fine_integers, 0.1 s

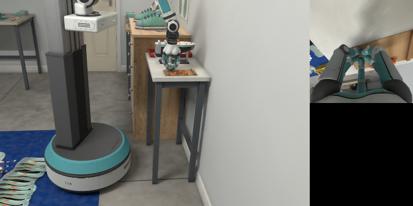R 561 77 846, 0 0 -100, 61 -79 0, 12, tips 0 -15 145, 13 -4 144, 8 11 144, -8 11 144, -13 -4 144. Camera 830 -1531 1379, -20 88 -43, 97 23 3
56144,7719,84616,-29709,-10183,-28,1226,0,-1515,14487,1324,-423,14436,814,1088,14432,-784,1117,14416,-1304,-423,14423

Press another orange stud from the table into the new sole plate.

56672,7959,84657,-29712,-10187,-30,1854,0,-1830,14651,1708,-567,14688,1081,1471,14681,-1048,1411,14668,-1695,-570,14677
